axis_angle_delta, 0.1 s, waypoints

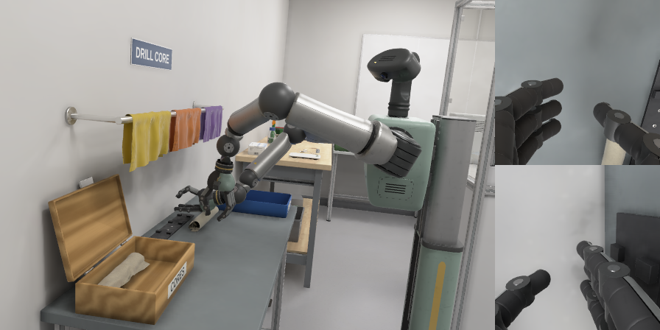R 819 -131 59, 95 1 -30, -30 -1 -95, 32, tips 0 -36 142, 23 9 155, 0 14 156, -23 9 156. L 608 102 115, 13 0 -99, 99 2 13, 31, tips 0 25 145, 23 -23 147, 0 -23 146, -23 -23 146. Base. Camera 209 1460 534, 21 -96 -17, -97 -23 7

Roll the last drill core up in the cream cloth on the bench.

right position: -1.4 -0.2 1.6; rotation: 0.00 1.00 0.01 3.5; gripper: 3.3; thumb: 0.0 0.0 0.0; index: 0.0 0.0 0.0; middle: 0.0 0.1 0.1; ring: 0.0 0.0 0.0
left position: 0.0 0.0 0.0; rotation: 0.70 -0.71 0.02 0.1; gripper: 3.2; thumb: 0.0 0.0 0.0; index: 0.0 0.0 0.0; middle: 0.0 -0.1 0.0; ring: 0.0 -0.1 0.0
base: -0.1 0.1 0.0
